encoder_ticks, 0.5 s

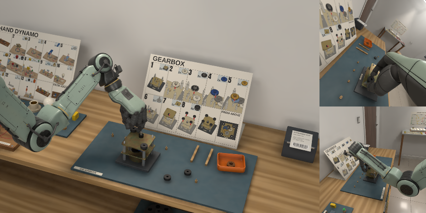R joints 20 25 91 -39 -106 70, 566 -310 980, 0 -1 -100, -25 -97 1, 11, tips 19 36 148, 21 79 151, 9 53 76, -13 50 68. Torso joints 735. Camera -777 -712 1944, 83 19 -53, 25 -97 4
2278,2330,3081,1599,836,2839,11,19,36,148,21,79,151,9,53,76,-13,50,68,735

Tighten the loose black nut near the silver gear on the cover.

2355,2221,3248,1811,1042,2395,16,19,33,148,20,81,150,9,53,76,-13,50,67,735
